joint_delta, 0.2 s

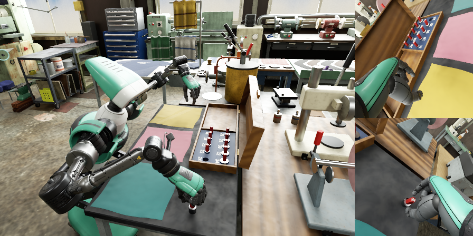R joints 137 82 -83 97 84 -82 19, 588 -445 51, 0 0 -100, 100 -8 0, 20, tips 15 22 124, 15 71 125, 6 43 74, -10 40 66, -21 39 60. L joints 137 64 -71 112 108 -84 11, 513 172 112, -1 -1 -100, -72 70 0, 25, tips 15 -19 125, 15 -75 125, 7 -44 74, -10 -40 66, -21 -39 59. Torso joints 40. Base. Camera 643 -932 606, -16 87 -47, 99 16 -3

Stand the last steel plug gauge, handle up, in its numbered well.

R495503499503499505501501t500499500i500500500m500500500r500500500l500500500 L500500500500500500500501t500501500i500500500m500500500r500500500l501500499 B500500500
